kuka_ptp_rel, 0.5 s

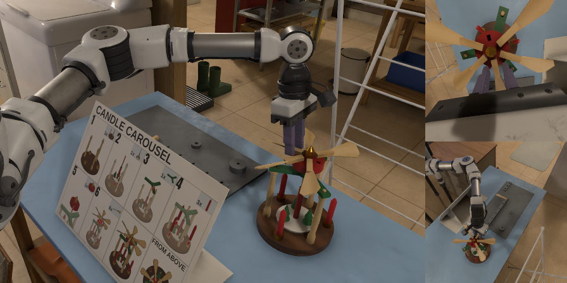R joints -33 100 87 81 74 86 37, 824 -125 221, 1 -18 -98, -100 -7 0, 28. Torso joints 676. Base. Camera 199 -473 685, 60 57 -56, 71 -70 5

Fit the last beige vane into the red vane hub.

PTP_REL {A1 -11.51, A2 2.04, A3 -2.35, A4 7.24, A5 -1.28, A6 -1.57, A7 -10.94}
